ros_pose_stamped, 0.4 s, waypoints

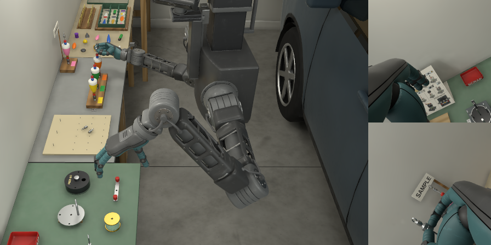R 491 -647 190, 91 39 11, 39 -92 3, 0, tips 19 36 106, 19 55 108, 6 45 63, -11 43 56. L 382 528 551, 0 0 -100, -100 0 0, 96, tips 15 12 123, 21 -106 124, 4 -106 125, -13 -107 122. Base. Camera 375 1339 1389, -14 -75 -65, -99 15 4
right_pose: {position: {x: 0.4908, y: -0.6472, z: 0.1898}, orientation: {x: -0.652, y: -0.146, z: -0.731, w: 0.138}}
right_gripper: {position: 0.0000}
right_thumb: {thumb_x: 0.0187, thumb_y: 0.0357, thumb_z: 0.1065}
right_index: {index_x: 0.0188, index_y: 0.0553, index_z: 0.1077}
right_middle: {middle_x: 0.0063, middle_y: 0.0454, middle_z: 0.0629}
right_ring: {ring_x: -0.0108, ring_y: 0.0428, ring_z: 0.0557}
left_pose: {position: {x: 0.3822, y: 0.5281, z: 0.5509}, orientation: {x: 0.707, y: -0.707, z: 0.000, w: 0.000}}
left_gripper: {position: 0.0960}
left_thumb: {thumb_x: 0.0150, thumb_y: 0.0120, thumb_z: 0.1231}
left_index: {index_x: 0.0211, index_y: -0.1056, index_z: 0.1242}
left_middle: {middle_x: 0.0040, middle_y: -0.1062, middle_z: 0.1253}
left_ring: {ring_x: -0.0126, ring_y: -0.1069, ring_z: 0.1215}
base: {forward: 0.0000, left: 0.0000, turn_left: 0.000}

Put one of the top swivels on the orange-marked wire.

right_pose: {position: {x: 0.4911, y: -0.6451, z: 0.1884}, orientation: {x: -0.655, y: -0.144, z: -0.729, w: 0.139}}
right_gripper: {position: 0.0011}
right_thumb: {thumb_x: 0.0179, thumb_y: 0.0338, thumb_z: 0.1065}
right_index: {index_x: 0.0185, index_y: 0.0574, index_z: 0.1078}
right_ring: {ring_x: -0.0108, ring_y: 0.0428, ring_z: 0.0556}
left_pose: {position: {x: 0.3819, y: 0.5289, z: 0.5514}, orientation: {x: 0.707, y: -0.707, z: 0.000, w: 0.000}}
base: {forward: 0.0002, left: -0.0001, turn_left: -0.001}
